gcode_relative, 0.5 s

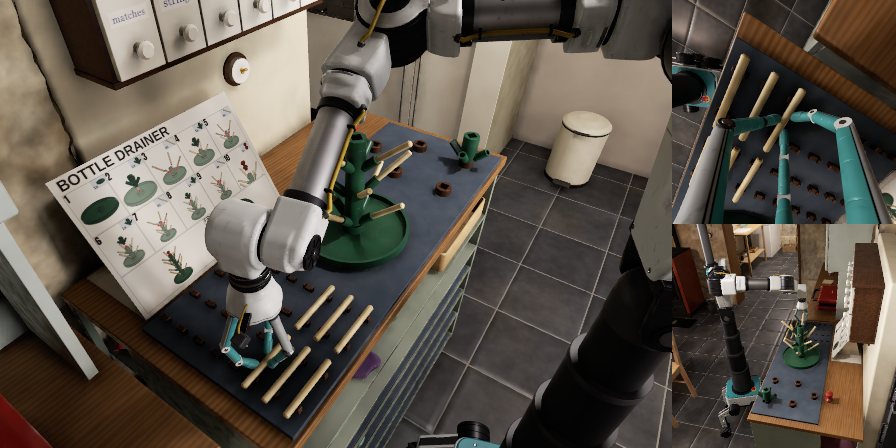R 549 85 32, 0 1 -100, 93 -37 -1, 19, tips 0 -11 200, 15 9 199, -15 9 200. Camera 333 480 723, 17 -73 -66, -97 -23 0

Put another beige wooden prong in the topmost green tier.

G91 G1 X0.3 Y-4.6 Z21.7 A0.0 B0.0 C0.0 S3.9
M100 (index) 0.0 -1.1 -0.3
M100 (middle) 0.3 -1.5 -1.6
